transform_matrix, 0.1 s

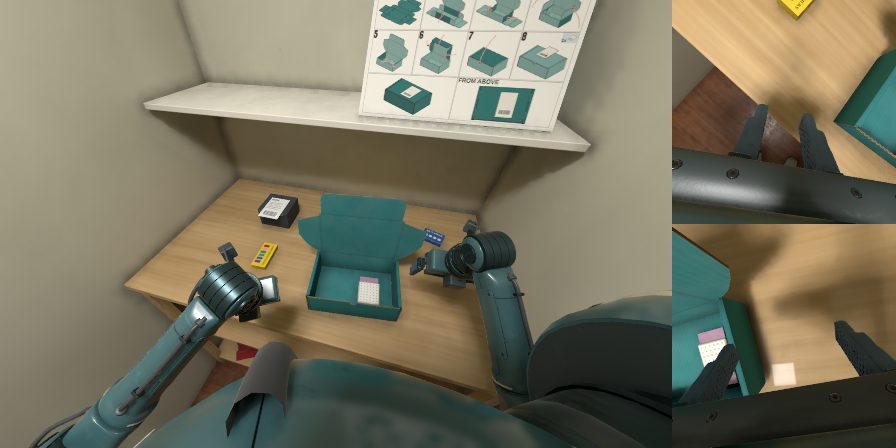R 366 -341 127, 39 -9 -92, -41 -91 -8, 103. L 401 93 136, 44 3 -90, 4 -100 -1, 34. Base. Head -14 43. Camera 109 -20 608, 71 -17 -68, -24 -97 0
right matrix: 0.827 -0.410 0.385 0.366 -0.409 -0.908 -0.090 -0.341 0.386 -0.083 -0.919 0.127; gripper: 0.103
left matrix: 0.897 0.036 0.440 0.401 0.028 -0.999 0.026 0.093 0.440 -0.011 -0.898 0.136; gripper: 0.034
base: 0.000 0.000 0.000
head: -0.239 0.751

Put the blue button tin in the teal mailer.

right matrix: 0.758 -0.557 0.339 0.383 -0.540 -0.828 -0.152 -0.401 0.366 -0.068 -0.928 0.120
left matrix: 0.898 0.036 0.439 0.402 0.028 -0.999 0.026 0.093 0.440 -0.011 -0.898 0.135
